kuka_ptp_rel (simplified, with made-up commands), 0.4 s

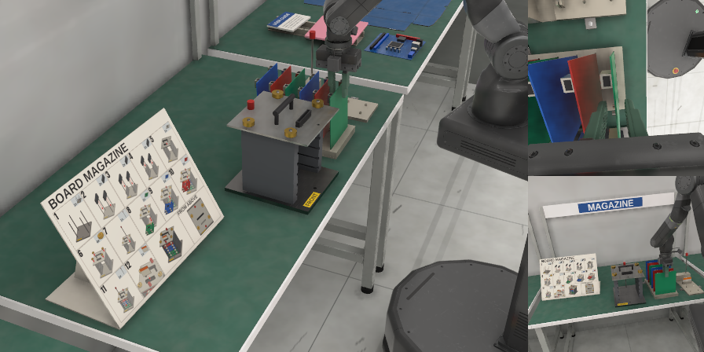R joints -39 38 99 2 46 -69, 425 215 961, -6 -1 -100, -96 -28 6, 24. Torso joints 537. Base. Camera -606 1737 1906, 54 -63 -55, -76 -65 0

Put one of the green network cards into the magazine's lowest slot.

PTP_REL {A1 0.03, A2 -0.48, A3 -0.14, A4 -0.02, A5 0.61, A6 0.00}
GRIP(0.0)
